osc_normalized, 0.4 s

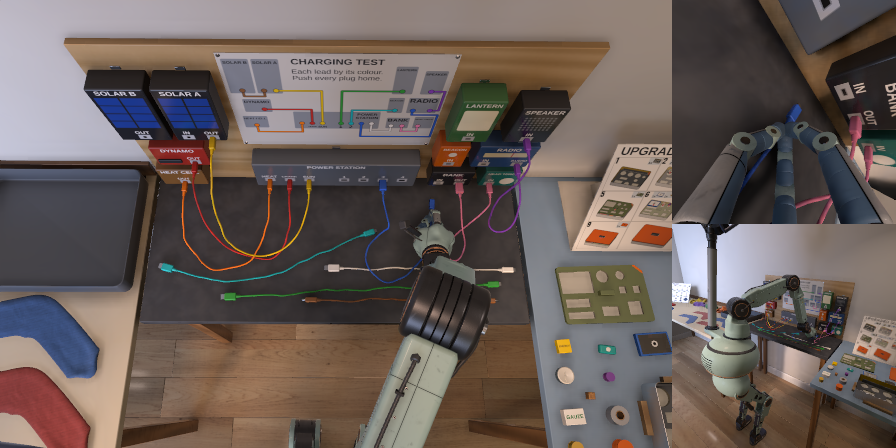R 630 -177 776, 81 -4 -59, 24 -88 40, 0, tips 0 -6 148, 6 4 149, -6 5 149. Base. Camera 178 31 1877, 35 2 -94, 9 -100 1

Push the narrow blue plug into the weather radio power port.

[-0.044, 0.002, 0.005, 0.000, 0.000, 0.000, 0.74, 0.000, -0.155, 0.020, 0.135, 0.079, 0.026, -0.145, 0.083, 0.027, 0.000, 0.000, 0.000]
